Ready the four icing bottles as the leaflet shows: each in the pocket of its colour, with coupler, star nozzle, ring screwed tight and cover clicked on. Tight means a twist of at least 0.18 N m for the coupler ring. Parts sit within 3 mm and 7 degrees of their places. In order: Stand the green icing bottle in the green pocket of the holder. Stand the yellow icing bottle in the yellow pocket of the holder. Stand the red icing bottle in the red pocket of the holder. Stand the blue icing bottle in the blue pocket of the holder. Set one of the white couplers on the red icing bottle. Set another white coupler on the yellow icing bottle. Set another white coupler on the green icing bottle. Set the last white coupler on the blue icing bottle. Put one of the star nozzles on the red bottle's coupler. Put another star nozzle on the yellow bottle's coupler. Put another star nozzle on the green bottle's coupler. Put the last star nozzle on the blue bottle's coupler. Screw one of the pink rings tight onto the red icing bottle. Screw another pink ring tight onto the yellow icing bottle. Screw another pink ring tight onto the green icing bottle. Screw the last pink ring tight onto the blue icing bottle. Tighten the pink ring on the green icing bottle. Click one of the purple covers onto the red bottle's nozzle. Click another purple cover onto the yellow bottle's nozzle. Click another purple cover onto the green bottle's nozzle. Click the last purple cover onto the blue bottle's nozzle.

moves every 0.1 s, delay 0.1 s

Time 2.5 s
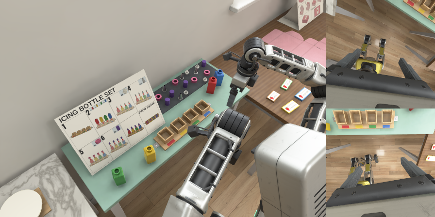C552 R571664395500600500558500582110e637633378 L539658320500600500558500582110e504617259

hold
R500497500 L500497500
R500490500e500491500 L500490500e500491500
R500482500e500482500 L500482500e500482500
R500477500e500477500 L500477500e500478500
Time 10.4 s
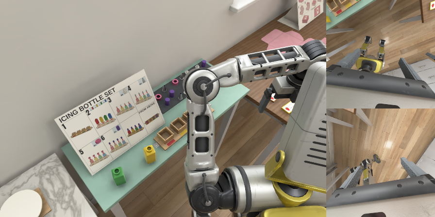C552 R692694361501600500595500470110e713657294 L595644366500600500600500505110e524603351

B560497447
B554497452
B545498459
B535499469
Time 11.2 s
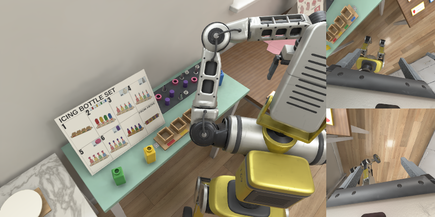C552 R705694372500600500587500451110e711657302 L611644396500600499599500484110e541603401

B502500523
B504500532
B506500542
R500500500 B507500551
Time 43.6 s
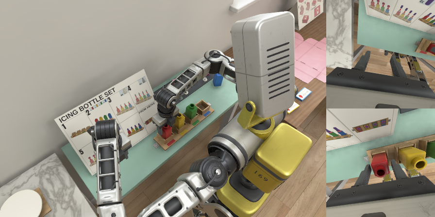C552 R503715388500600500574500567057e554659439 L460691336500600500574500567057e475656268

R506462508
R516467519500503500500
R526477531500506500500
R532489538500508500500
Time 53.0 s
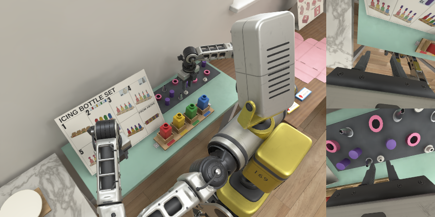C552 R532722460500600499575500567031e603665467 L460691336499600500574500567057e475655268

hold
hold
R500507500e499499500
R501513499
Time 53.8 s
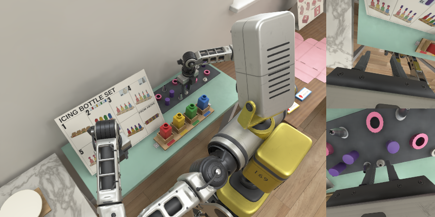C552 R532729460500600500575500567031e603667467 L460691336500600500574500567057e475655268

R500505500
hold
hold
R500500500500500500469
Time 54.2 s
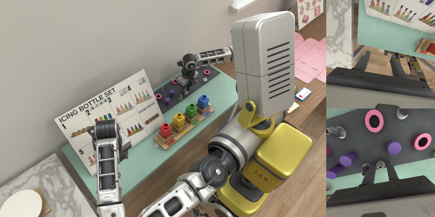C552 R532731460500600501575500567031e603668466 L460691336500600500574500567057e475655268

hold
hold
hold
R500498500
R500490500
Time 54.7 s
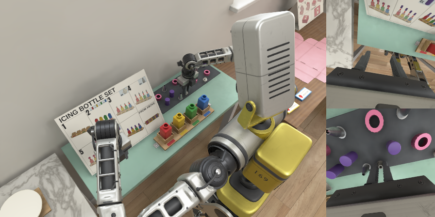C552 R532731460500600501575500567014e603668466 L460691336500600500574500567057e475655268

R499480498
R497469492
R494462484500502500500
R488464471500505500500
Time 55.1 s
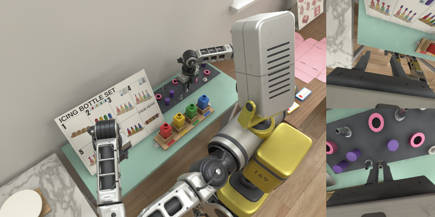C552 R531723458500600501574500567014e603665467 L460691336500600500574500567057e475655268

R484472461500506500500
R481480454500507500500
R480486452499507500500
R480490451499507500500
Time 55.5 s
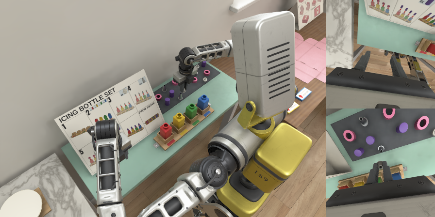C552 R525710443500600501580500560014e593660465 L460691336500600500574500567057e475655268

R480490451500508500500
R480490450500508500500
R479490451500507500500e463490480
R479491451500507500500
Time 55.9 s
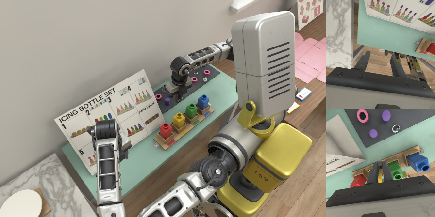C552 R516706421500600501586499551014e577658459 L460691336499600500574500567057e475655268

R480491451500507500500
R480491451499507501500
R481493454499506501500
R486498464500504501500
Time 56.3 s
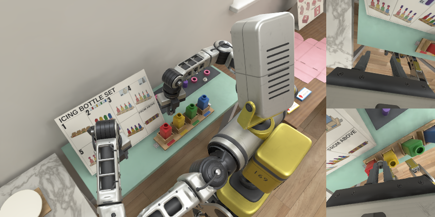C552 R508702400500600501591499541014e561654447 L460690336500600500574500567057e475656269

R490503476
R495503488
R498501496499500500500
R500500500
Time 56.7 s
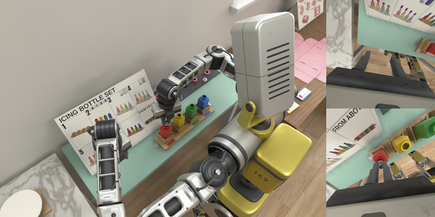C552 R503702388500600501593500538014e554653439 L460691336499600500574500567057e475656269

hold
R500501501
R500506501
R501511501
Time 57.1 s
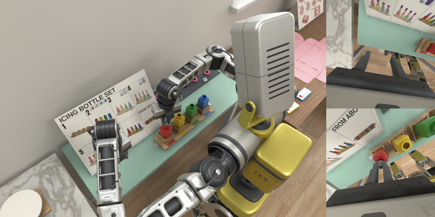C552 R503702388500600500593500538014e554653439 L460691336500600500574500567057e475656269

R501511500
R500508500
R500505500
hold
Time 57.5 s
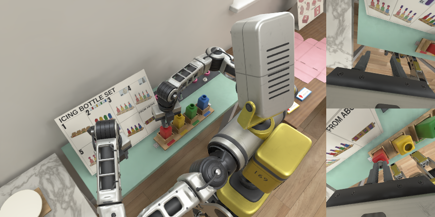C552 R503706388500600500593500538014e554656439 L460691336500600500574500567057e475656269

hold
R500500500
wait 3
R500500500500500500514
hold
hold
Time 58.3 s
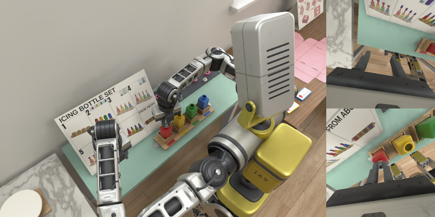C552 R503706388500600500593500538027e554656439 L460691336500600500574500567057e475656269

hold
R500497500
R500490501
R502484507501500500500
R507483522502500500500
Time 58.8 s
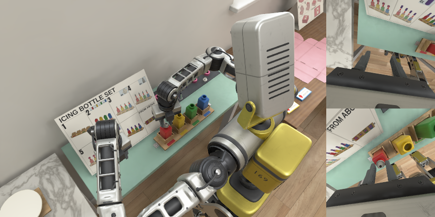C552 R503704388500600500593500538028e554655439 L460691336500600500574500567057e475656269

R511487537502500501500
R514496547503500502500
R515505551504500501500
R515510552504500501500
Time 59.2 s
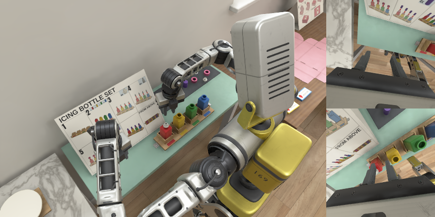C552 R507699402498600504593501538028e563652448 L460691336500600500574500567057e475656269

R515511552504500501500
R515510551504500501500
R515510551504500501500
R515510552505500502500
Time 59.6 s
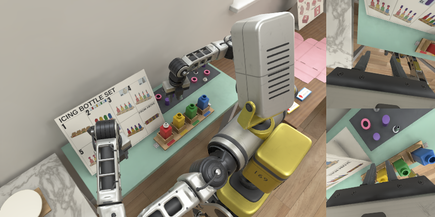C552 R514704425496599509593500538028e577654458 L460691336500600500574500567057e475656269

R515510552505500502503
R514510551504500501500
R514510551504500501500
R515510552504501502500
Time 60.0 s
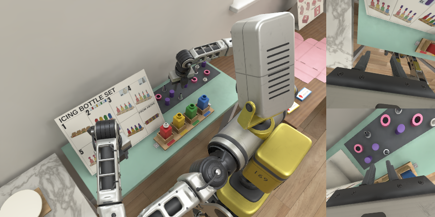C552 R520708448494599516593500538031e591656464 L460690336500600500574500567057e475656269

R515510552504501502500
R515510551505500501500
R515510551505500501500
R515510551504500502500
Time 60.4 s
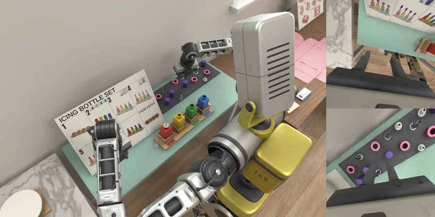C552 R526712470491597522593500537031e603659467 L460690336500600500574500567057e475656269

R514511551504500502500
R514513549504500502500
R512514543504500501500
R509514530
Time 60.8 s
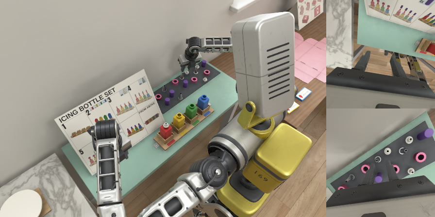C552 R532717492489596527593500538031e610661467 L460691336500600500574500567057e475656269

R505512518
R502507508
hold
hold
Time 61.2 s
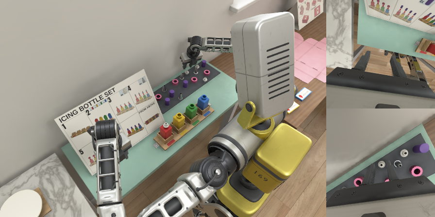C552 R535722502489595529593500538031e611663467 L460691336500600500574500567057e475656269

hold
hold
R500506499
R501512499
R501515499
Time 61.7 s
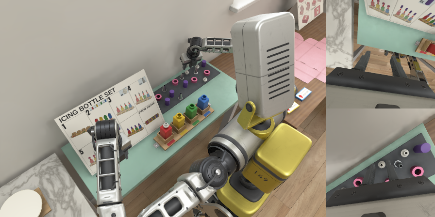C552 R535724501489595529593500538031e611664467 L460691336500600500574500567057e475656269

R500514500
R500512499
R500508499
R500504500
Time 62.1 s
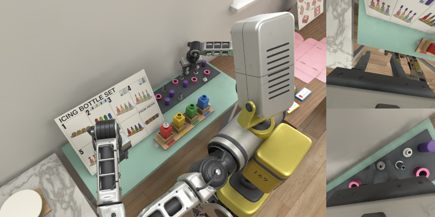C552 R535730501489595529593500537031e610666467 L460691336500600500574500567057e475656269

hold
hold
R500500499500500500469
hold
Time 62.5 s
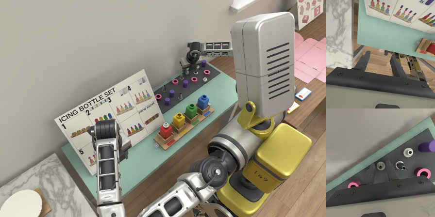C552 R535730501489595529593500538031e610666467 L460691336500600500574500567057e475656269

hold
hold
R500499500
R500491500
R500482498
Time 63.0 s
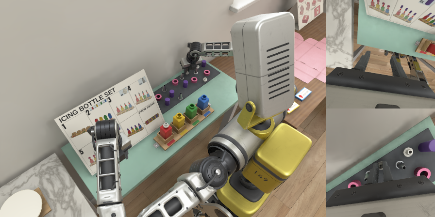C552 R535730501489595529593500537013e610666467 L460691336500600500574500567057e475656269

R498472489
R496467478e502483501
R494471466
R493479456
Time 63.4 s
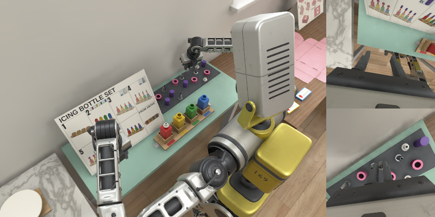C552 R534718494488595529593500538013e612661468 L460690336500600500574500567057e475656269

R491485451
R490488450
R490490449
R491491449
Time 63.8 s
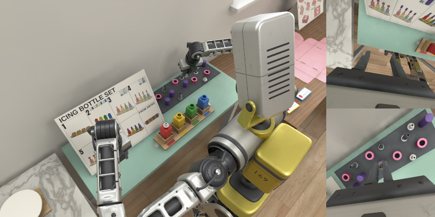C552 R530711473488595529593500537013e609658467 L460691336500600500574500567057e475656269

R491491449
R491491449
R491491449
R491491449
